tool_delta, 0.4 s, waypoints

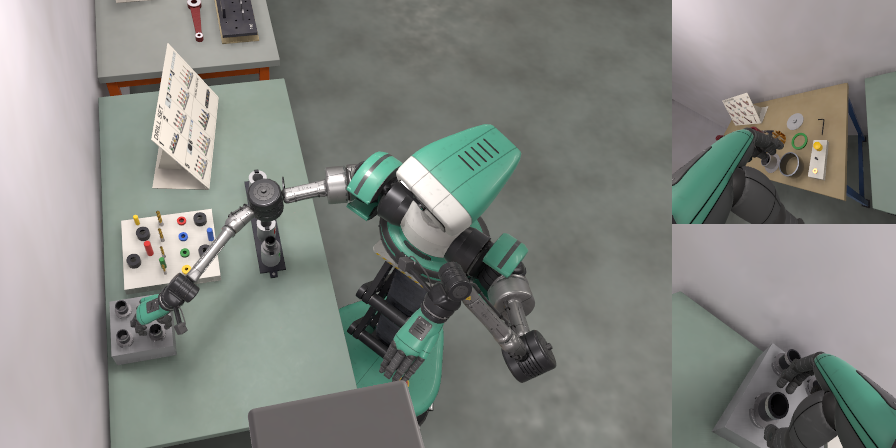R -377 1708 683, 0 100 1, -98 0 -20, 46, tips 15 16 124, 24 78 126, 6 78 126, -10 40 66, -21 39 60. L 240 1295 483, 0 100 0, 63 0 78, 96, tips 15 12 123, 21 -106 124, 4 -106 125, -13 -107 122, -28 -104 102. Base. Camera 1834, 7 85 52, 100 -8 0

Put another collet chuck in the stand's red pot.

R500500516500500500501t500500500r500500499l501500499 L499501500500500500500 B500500500
